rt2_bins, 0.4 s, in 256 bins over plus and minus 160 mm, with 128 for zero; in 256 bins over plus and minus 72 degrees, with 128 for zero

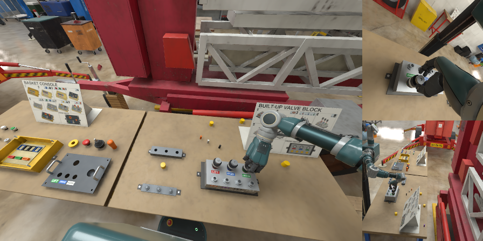R 398 -264 149, 1 2 -100, -96 26 0, 30, tips 15 24 124, 24 70 126, 6 69 125, -10 40 62, -21 39 57. Base. Camera 130 10 698, 64 13 -76, 19 -98 0

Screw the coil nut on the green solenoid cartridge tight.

0 128 128 128 127 129 171 191 128 127 129 128 121 129 129 123 128 128 128 130 128 128 131 128 128 128
